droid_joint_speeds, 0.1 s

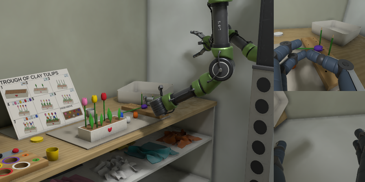R joints 4 -12 130 -1 -75 0, 572 -253 372, 99 -7 -12, 12 0 99, 126, tips 0 -75 146, 12 74 147, -12 74 147. L joints 28 -13 74 88 -86 -24, 470 189 122, 94 -33 -11, -33 -95 1, 5, tips 0 -14 131, 12 -41 147, -12 -31 147. Torso joints 776. Base. Camera -872 1472 611, 73 -64 -23, -66 -75 0

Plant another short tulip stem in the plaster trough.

[0.00, 0.00, 0.00, 0.00, 0.00, 0.00, 0.00, 0.000, 0.000, 0.000, 0.000, 0.000, 0.000, 0.000, 0.000, 0.000, -0.68, 0.32, -0.32, 0.15, 0.37, 0.03, 0.96, 0.000, 0.000, 0.000, 0.000, 0.000, 0.000, 0.000, 0.000, 0.000, 0.000, 0.000, 0.000, 0.00]
